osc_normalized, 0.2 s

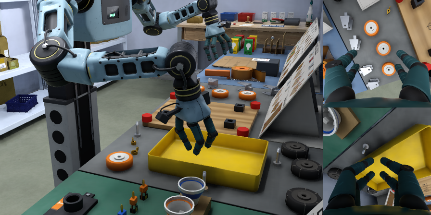R 520 -348 946, 14 19 -97, -82 57 -1, 13, tips 18 -14 131, 19 15 131, -19 14 131, -19 -14 131. L 399 387 1026, 31 -3 -95, -42 -90 -11, 85, tips 19 50 131, 19 -51 131, -19 -51 131, -19 51 131. Base. Camera 731 -1090 1316, -36 87 -34, 93 38 -1

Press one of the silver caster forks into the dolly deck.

[0.000, 0.000, 0.000, 0.000, 0.000, 0.000, 0.77, 0.000, 0.000, 0.000, 0.000, 0.000, 0.000, 0.000, 0.000, 0.000, 0.000, 0.000, 0.000, 0.085, 0.032, -0.052, 0.201, -0.011, -0.397, -0.18, 0.000, -0.039, 0.001, 0.000, 0.038, 0.001, 0.000, 0.037, 0.001, 0.000, -0.039, 0.001, 0.000, 0.000, 0.000]
